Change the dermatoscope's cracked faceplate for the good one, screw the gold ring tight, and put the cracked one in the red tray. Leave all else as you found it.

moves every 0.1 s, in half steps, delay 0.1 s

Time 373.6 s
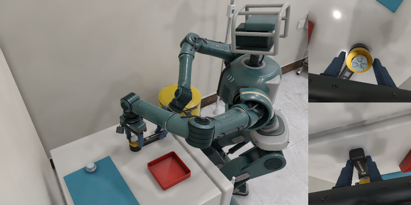C538 R498723464450582472549500413029e539651549 L472716451500600500434500575062e531658405

L499500498500610500500
L500500500500612500500e501506497
L500500500500612500500
L500500500500612500500
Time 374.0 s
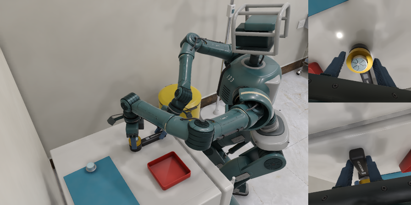C538 R498723464450582472549500413029e539651549 L472716451500600500511500599062e531660404

L500500500500610500500
L500500500500610500500e500500500
L500500500500612500500
L500500500500612500500
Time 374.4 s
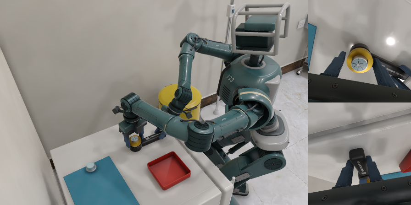C538 R498723464450582472549500413029e539651549 L472716451500600500581500559062e531661404

L500500500500610500500
L500500500500610500500
L500500500499612498500
L500500500499612498500e500502500
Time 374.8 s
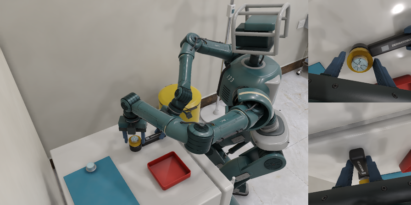C538 R498723464450582472549500413029e539651549 L472716451500600500598500480062e530663403

L500500500500610500500
L500498500500602500480
L500500500500564500500
L500502500500524500500
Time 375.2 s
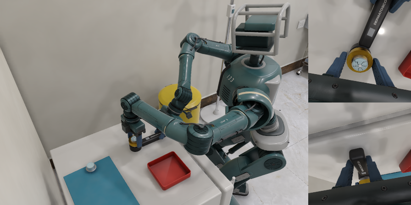C538 R498723464450582472549500413029e539651549 L472716451500600500557500418054e530664403

L500502500
hold
hold
L500502500500452500500
L500502500500406500500e501490502
